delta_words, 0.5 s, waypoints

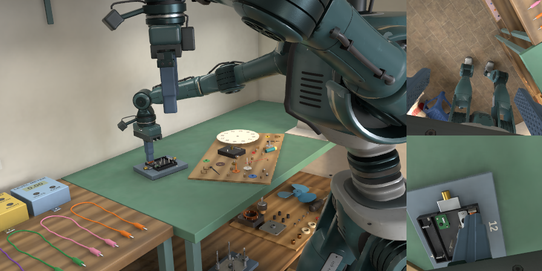R -215 527 1354, 0 100 0, -64 0 77, 0. L -63 161 694, 0 100 0, -3 0 100, 110. Base. Camera 571, -2 32 95, 100 5 0

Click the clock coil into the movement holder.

R down 8 tipaway 0 open 2 L right 0 B500500500
